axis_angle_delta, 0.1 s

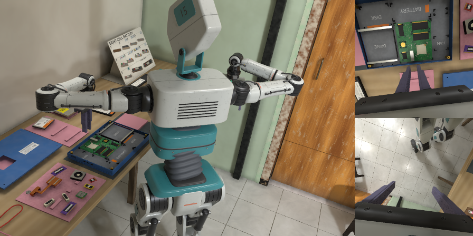R 304 -355 175, 0 0 -100, 54 84 0, 128. L 343 374 78, 0 0 -100, -74 67 0, 21. Base. Camera -1197 576 1094, 79 -34 -51, -33 -94 12

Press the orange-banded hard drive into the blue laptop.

right position: 0.0 0.0 0.0
left position: 4.0 4.4 0.1; rotation: 0.02 -0.03 1.00 2.0; gripper: 6.1
base: 0.0 0.0 0.0
